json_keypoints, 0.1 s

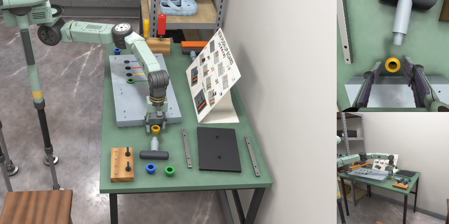R 557 -570 44, 0 0 -100, -98 19 0, 54. Base. Camera 90 -1765 1197, 31 70 -64, 93 -35 6
{"arm": {"points": [556.9, -570.6, 163.6, 593.6, -577.4, 43.6, 520.5, -563.2, 43.6]}, "base": [0.0, 0.0, 0.000]}

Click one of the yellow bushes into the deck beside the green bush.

{"arm": {"points": [557.4, -570.1, 162.2, 594.2, -577.1, 42.3, 521.0, -563.0, 42.1]}}
